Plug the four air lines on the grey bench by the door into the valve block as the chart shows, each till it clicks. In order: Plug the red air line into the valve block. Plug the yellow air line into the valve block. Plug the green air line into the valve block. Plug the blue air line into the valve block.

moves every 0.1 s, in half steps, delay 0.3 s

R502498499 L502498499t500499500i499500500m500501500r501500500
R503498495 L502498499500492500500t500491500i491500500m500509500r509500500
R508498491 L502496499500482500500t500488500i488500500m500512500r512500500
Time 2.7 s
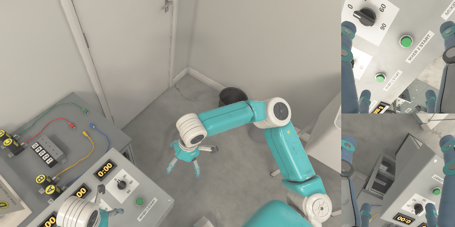C555 R520678322500600499420500439126t500427623i572500623m500572623r428500623e588635344 L454685269500600501580499560126t500573623i573500623m500427623r427500623e438644199

R510496487 L502496499500474500500t500489500i489500500m500511500r511500500
R513496484 L502496499500468500500t500492500i489500500m500511500r511500500
R512498483 L500498497501468502500t500494500i489500500m500511500r511500500
R510498484 L500498497501470502500t500495500i489500500m500511500r511500500
R507496489 L502498499500478500500t500495500i489500500m500511500r511500500
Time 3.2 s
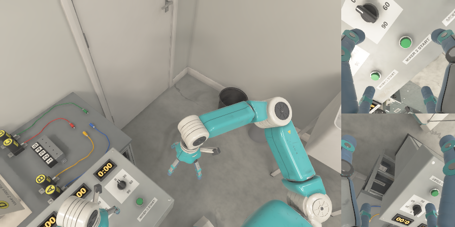C555 R522678319501600499420500439126t500427623i572500623m500572623r428500623e589635344 L454685269500600500567499574105t500559623i559500623m500441623r441500623e438643199

Lt500494500i489500500m500511500r511500500
Lt500492500i489500500m500511500r511500500
R502498499 Lt500491500i488500500m500512500r512500500
Lt500491500i488500500m500512500r512500500
Lt500492500i488500500m500512500r512500500
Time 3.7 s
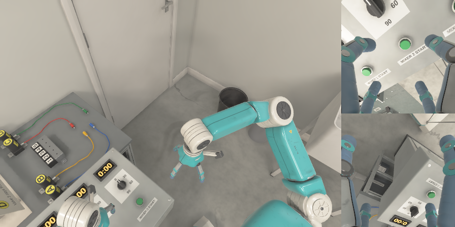C555 R524678317500600499420500439126t500427623i572500623m500572623r428500623e590635344 L454685269500600501555499584080t500550624i543500624m500457624r457500624e439643199

L502496499t500489500i488500500m500512500r512500500
R503494498 L502494496t500488500i494500500m500506500r506500500
Lt500487499i494500499m500506499r506500499
Lt500497499i496500499m500504499r504500499
Lt500493497i486500495m500514495r514500495
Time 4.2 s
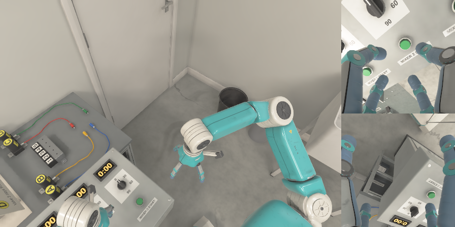C555 R524678317501600499420500439126t500427623i572500623m500572623r428500623e590635344 L454685269500600501555499583048t500535624i527500624m500473624r473500624e439643198

Lt500496500i499500500m500501500r501500500
Lt500497501
Lt500498501 B499500497
Lt500496499i494500498m500506498r506500498 B497500489
Lt500498500i501500500m500499500r499500500 B495500474
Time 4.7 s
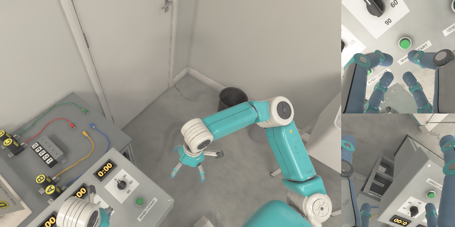C555 R524678317501600499420500439126t500427623i572500623m500572623r428500623e590634344 L454685269500600501555499583033t500526623i521500622m500479622r479500622e439643198

L504496499 B492500460
Lt500501501 B489499448
R503498500 L501498502 B488497439
B486496429
L501498502 B485494422
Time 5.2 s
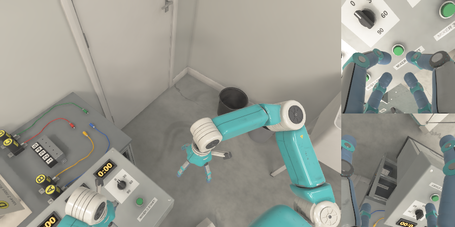C555 R534678318500600499415500448126t500427623i572500623m500572623r428500623e603634338 L460685277500600501563499577033t500524623i523500622m500478622r477500622e437643209

B485492416
R502498499 B485491413
B486489412
B489487416
L501498502 B492485426
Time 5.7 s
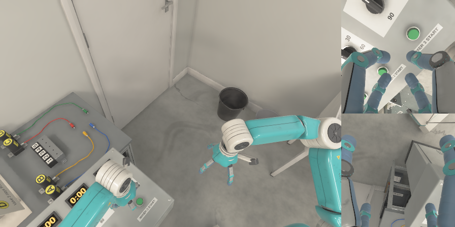C555 R556678316500600499405500468126t500427623i572500623m500572623r428500623e628634321 L474685293500600501579499562034t500524623i523500623m500477623r477500623e437643231

B495483442
L499498498 B497481460
R497498500 L498498497 B500479480
B506478486
B516477488
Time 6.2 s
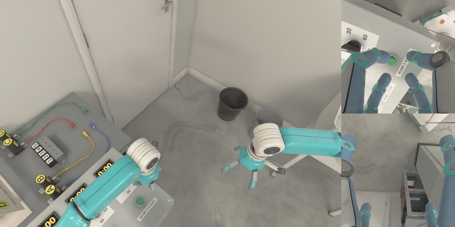C555 R575678314500600499401500487126t500427623i572500623m500572623r428500623e645634305 L490685307500600501589500545034t500524623i523500623m500477623r477500623e441643254

R502500506 L501500504 B526477493
B535478489
L497498500 B544477480
B552476472
B558476465
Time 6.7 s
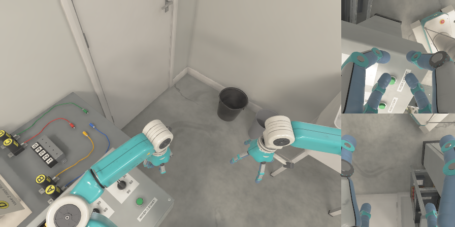C555 R584678324500600499400500498126t500427623i572500623m500572623r428500623e654635307 L499685327501600501594499534034t500524623i523500623m500477623r477500623e445643280

B563475461
R502498499 B566475460
L503498500 B568473458
B568472457
B566471459
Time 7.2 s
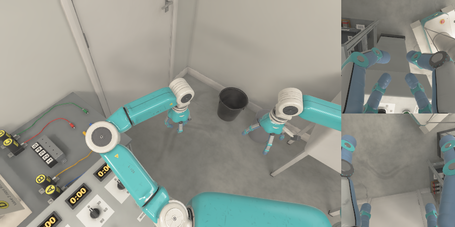C555 R605678353500600499402500519126t500427623i572500623m500572623r428500623e670634322 L522685373501600501599499514034t500524623i523500623m500477623r477500623e460643338

B562470464
B556469471
B550468477
B542467484
L498496497 B532466492
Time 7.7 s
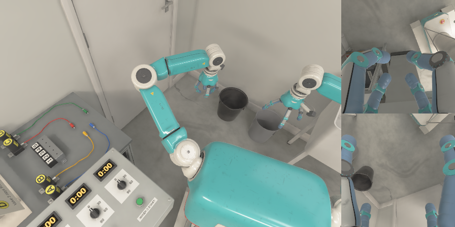C555 R634678379500600499409500541126t500427623i572500623m500572623r428500623e689635334 L558685417501600500600500492034t500524623i523500623m500477623r477500623e489643397

B523465501
B512464511
R495496497 B503463520
L495496494 B502463528
B507464525
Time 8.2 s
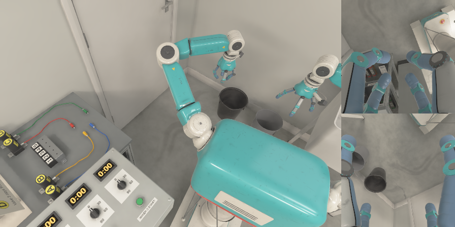C555 R649678390499600499413500550126t500427623i572500623m500572623r428500623e699634339 L577685436500600500598500482034t500524623i523500623m500477623r477500623e506643422

B513465535
B518466549
B523467560
R495494497 L495496497 B528470567
B534473574
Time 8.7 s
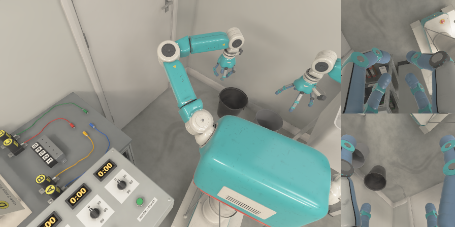C555 R649678399499600499411500546126t500427623i572500623m500572623r428500623e702635350 L576685441500600500599500486034t500524623i523500623m500477623r477500623e505643425

L500500503 B539475582
B544478588
R497498500 B548482591
L498498501 B553486595
B557489600
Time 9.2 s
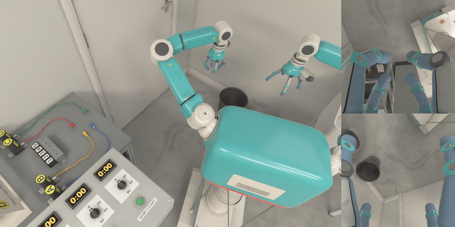C555 R643678426500600499404500529126t500427623i572500623m500572623r428500623e703634388 L563685454501600500600499504034t500524623i523500623m500477623r477500623e496643426

B561493604
B564498606
R497498500500498500500 L499498498 B566502608
L496498498500498500500 B569506605
B571510597
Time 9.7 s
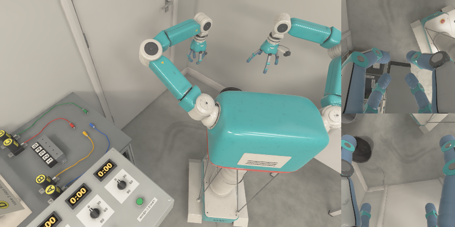C555 R625678465500600499400500502126t500427623i572500623m500572623r428500623e693634445 L540685470500600501595500531034t500524623i523500623m500477623r477500623e484643425

L498498501 B573514589
B573516576
B572518561
L503498500 B571520556
B569521555
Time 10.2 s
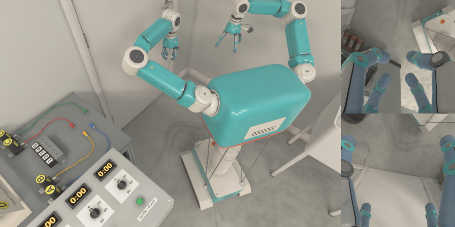C555 R583678502500600499407500463126t500427623i572500623m500572623r428500623e654635510 L503685474500600501575499566034t500524623i523500623m500477623r477500623e469643411

R499498498 B565523553
B563525550
L500498500500502500500 B559526545
R500498500500502500500 B556528542
B551529537
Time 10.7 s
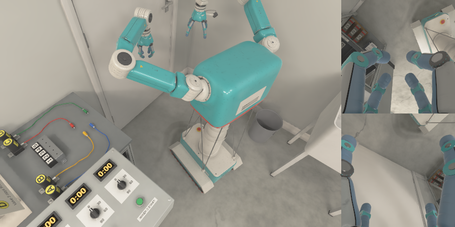C555 R541678526501600499422500438126t500427623i572500623m500572623r428500623e607635554 L472685477500600501554500584034t500524623i523500623m500477623r477500623e457643407

B546531532
B541532526
B535533520
B529535514
B524536507
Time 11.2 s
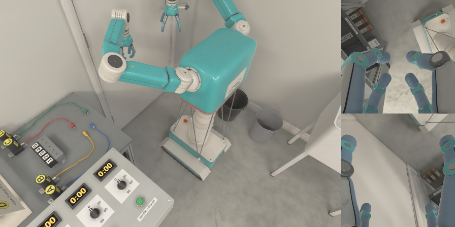C555 R505678537501600499436500423126t500427623i572500623m500572623r428500623e563635578 L448685474500600501535500594034t500524623i523500623m500477623r477500623e449643402

B519537500
B513538494
R506496498 B507538487
hold
L504496502
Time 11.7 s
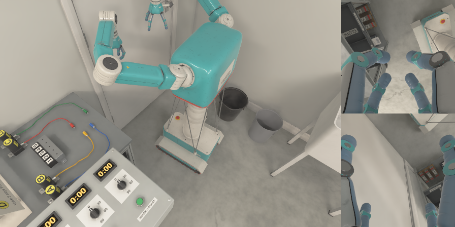C555 R488678539501600499445500417126t500427623i572500623m500572623r428500623e542635586 L437685470500600500525500597034t500524623i523500623m500477623r477500623e447643398

hold
hold
hold
hold
hold
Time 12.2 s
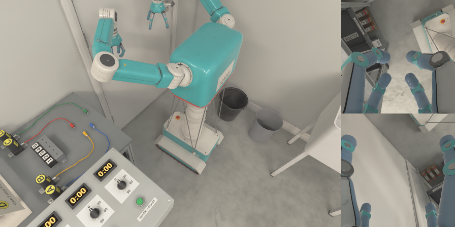C555 R490678541501600499442500419126t500427623i572500623m500572623r428500623e546635586 L437685474500600500528500596034t500524623i523500623m500477623r477500623e444643402

hold
L485508481500498500500 B500500500
L466518458499496498500
L449524433499492498500
R503496500 L437534430496492498500
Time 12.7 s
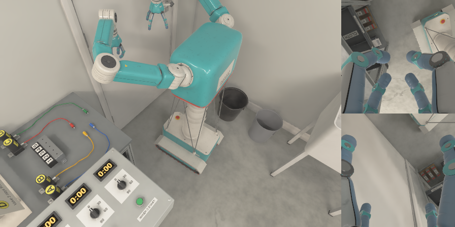C555 R490678541501600499442500418126t500427623i572500623m500572623r428500623e545634586 L437686472500600500527500596034t500524623i523500623m500477623r477500623e445644400

R502500506500502500500 L430540428496492498500
L429538416498492497500
R503496495 L430538408496490498500
R499496496500498500500 L428540409497490500500
R497498500 L426540413497490500500e513510474
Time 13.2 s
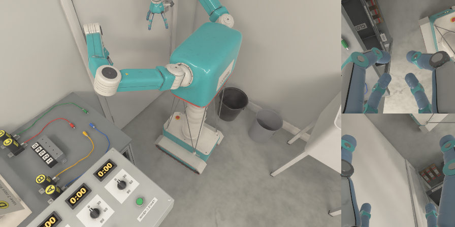C555 R491678541501600500441500419126t500427623i572500623m500572623r428500623e546634586 L419696453503600498520501598034t500524623i523500623m500477623r477500623e447650388

L426540410496490498500
L428538412496490498500
L427540415496492498500
L426540416497492500500
L427540415497490500500
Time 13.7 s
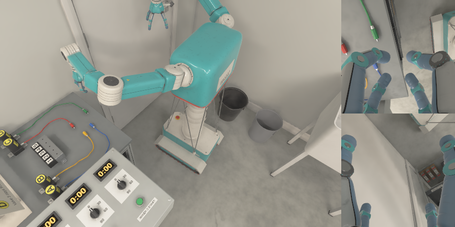C555 R490678540501600499442500418126t500427623i572500623m500572623r428500623e545635586 L398707428505600495511504599034t500524623i523500623m500477623r477500623e449654382

L430544415496490498500
L435552424496492498500
L455566449497492500500
L477576475497492500500
L493564491
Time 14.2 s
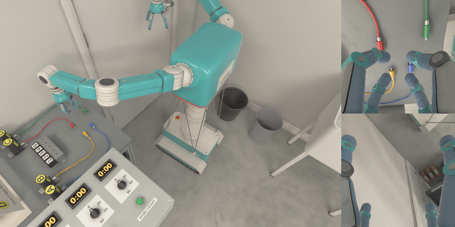C555 R490678540501600499442500418126t500427623i572500623m500572623r428500623e545635586 L378721406508599493502507600034t500524623i523500623m500477623r477500623e443662389

L500542497498498501500
L502520499
hold
hold
hold
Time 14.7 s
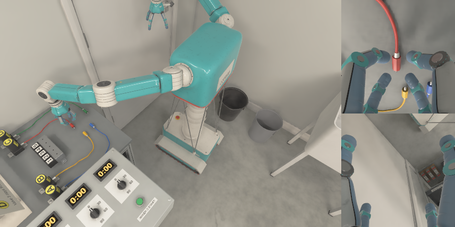C555 R490678540501600499442500418126t500427623i572500623m500572623r428500623e545635586 L375736402509599492498509600034t500524623i523500623m500477623r477500623e441670392

L502498499
L502504499
L502508499
L502508499
L502508499500502500500
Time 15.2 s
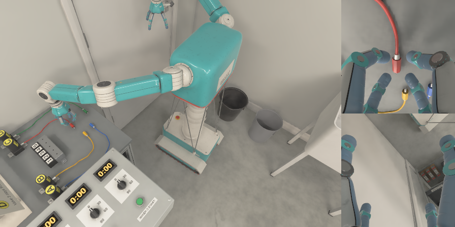C555 R490678540501600499442500418126t500427623i572500623m500572623r428500623e545635586 L375736402509599492498509600034t500524623i523500623m500477623r477500623e441670392

L502508499
L500508497
L500508497
L502508499
L502508499
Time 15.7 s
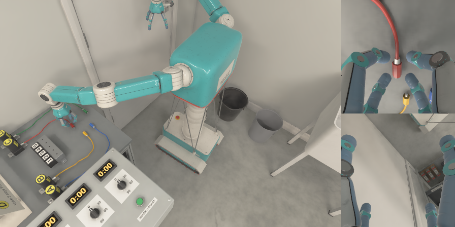C555 R490678540501600499442500418126t500427623i572500623m500572623r428500623e545635586 L375739402509599491499509600034t500524623i523500623m500477623r477500623e440671392

L502508499
Re501500502 L502508499e498498504
L502506499
L502496499
hold
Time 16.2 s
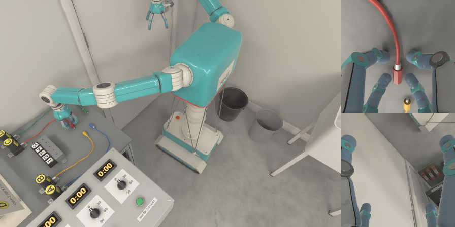C555 R490678540501600499442500418126t500427623i572500623m500572623r428500623e545635586 L375742402509599492499508600033t500524623i523500623m500477623r477500623e440672393

hold
hold
L502498499
hold
L503498498
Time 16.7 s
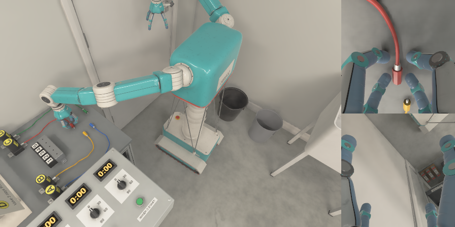C555 R490678540501600499442500418126t500427623i572500623m500572623r428500623e545635586 L375742402509599492499509600034t500524623i523500623m500477623r477500623e440672393

L503500498
L502502499t500495500i496500501m500504501r504500501
hold
Lt500495500i496500500m500504500r504500500
Lt500495500i495500500m500506500r506500500
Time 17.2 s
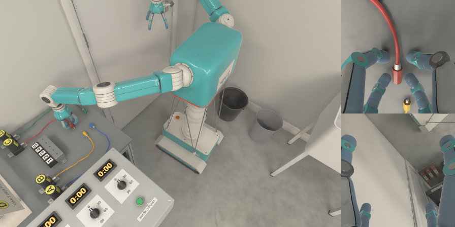C555 R490678540501600499442500418126t500427623i572500623m500572623r428500623e545635586 L375742402509599492499508600032t500523623i523500623m500477623r477500623e440672392

Lt500495500i495500500m500506500r506500500
Lt500495500i495500500m500506500
Lt500495500i495500500m500501499r500500499
Lt500495500i495500500m500500499r500500499
Lt500501500i495500500
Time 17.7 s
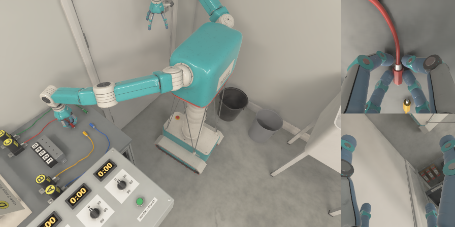C555 R490678540501600499442500418126t500427623i572500623m500572623r428500623e545635586 L375742402509599492499509600018t500514623i516500623m500483624r483500624e440672392

Lt500499499i498500499m500505498r504500499
Lt500490494i486500492m500518492r517500492
Lt500481489i476500483m500528484r528500484
Lt500478486i471500478m500532478r532500478
hold
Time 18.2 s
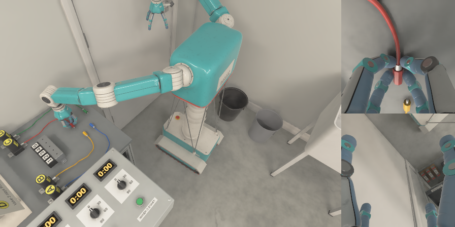C555 R490678540501600499442500418126t500427623i572500623m500572623r428500623e545635586 L375742401509599492499509600015t500512623i512500623m500483623r483500623e440672392

hold
L502478499
L500456497500498503500
L497446492499488518500
L494450487499476534500
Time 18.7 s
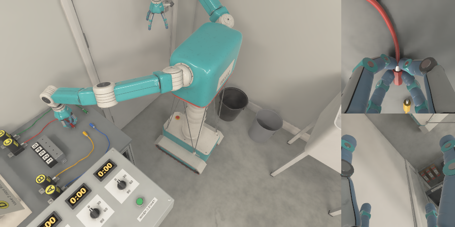C555 R490678540501600499442500418126t500427623i572500623m500572623r428500623e545635586 L375741401509599491499509600011t500510622i511500622m500485623r485500623e440671392

L494456482498468542500
L492462483498464545500
L490466485499464547500
L489466483499464547500
L491468482499464547500
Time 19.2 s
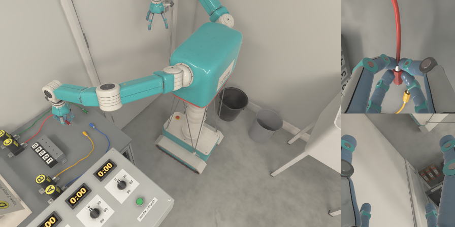C555 R490678540501600499442500418126t500427623i572500623m500572623r428500623e545635586 L373729398481597488474507596011t500510622i511500622m500485623r485500623e449661379

L489472480496464547500
L485478478496464547500
L483482475499464547500
L483484475497464548500
L482486474497462548500
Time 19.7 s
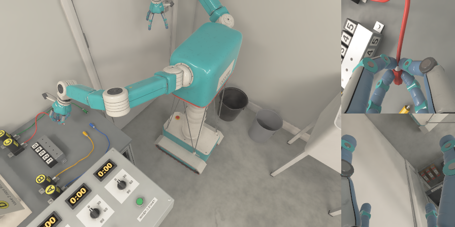C555 R490678540501600499442500418126t500427623i572500623m500572623r428500623e545635586 L369721393447581474444490582011t500510622i511500622m500485623r485500623e457658371

L480488475497464548500
L480488475497464548500
L480486472497464548500
L480488472497464548500
L480488475497464548500
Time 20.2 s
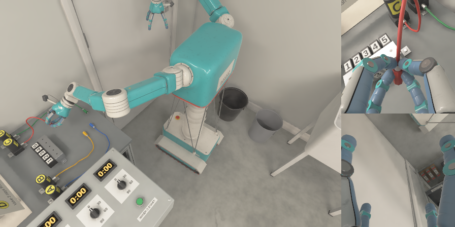C555 R490678540501600499442500418126t500427623i572500623m500572623r428500623e545635586 L363718386430552451430463561011t500510622i511500622m500485623r485500623e455661373

L479490476498466545500
L476504470498470540500
L475520469498478530500
L480528475498488517500
L488526482
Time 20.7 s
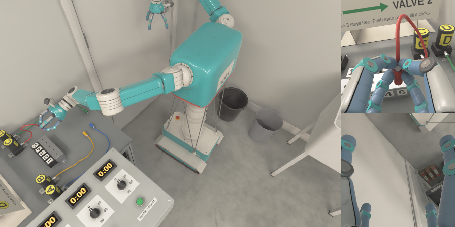C555 R490678540501600499442500418126t500427623i572500623m500572623r428500623e545635586 L357716378434522428435435539011t500510622i511500622m500485623r485500623e446670382

L496514488
hold
hold
hold
hold
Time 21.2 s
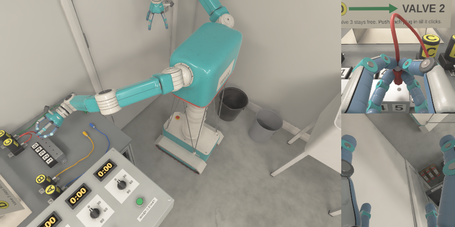C555 R490678540501600499442500418126t500427623i572500623m500572623r428500623e545635586 L353721373437516424438430536011t500510622i511500622m500485623r485500623e443676386

hold
L500496503
hold
hold
hold
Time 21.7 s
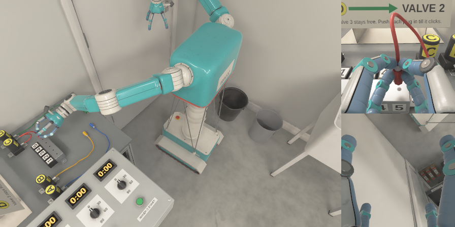C555 R490678540501600499442500418126t500427623i572500623m500572623r428500623e545635586 L353721373437516424438430536011t500510622i511500622m500485623r485500623e443676386

L499500498
L500504497502500499500
L500508497
L500508497502500499500
L500508497
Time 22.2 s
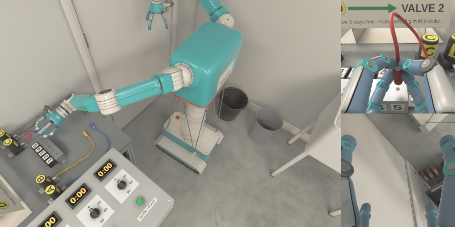C555 R490678540501600499442500418126t500427623i572500623m500572623r428500623e545635586 L353722374437517424438430536011t500510622i511500622m500485623r485500623e443676386

L502508499
L502508499
L502508499
L502508499
L500510500
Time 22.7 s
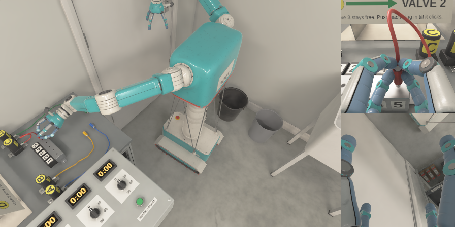C555 R490678540501600499442500418126t500427623i572500623m500572623r428500623e545635586 L353725373437518424437431536011t500510622i511500622m500485623r485500623e443677387

L500514500
L502516499
L502518499
L500522500
L500526500
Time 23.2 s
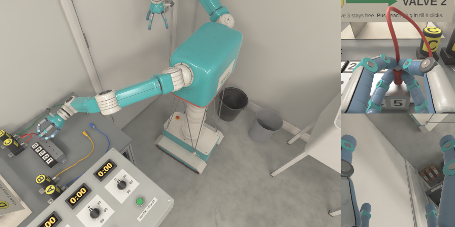C555 R491678541501600499442500418126t500427623i572500623m500572623r428500623e545635586 L353726373437517424438430536011t500510622i511500622m500485623r486500623e442679387

L500528500
L502524499
hold
L499502498500500497500
hold
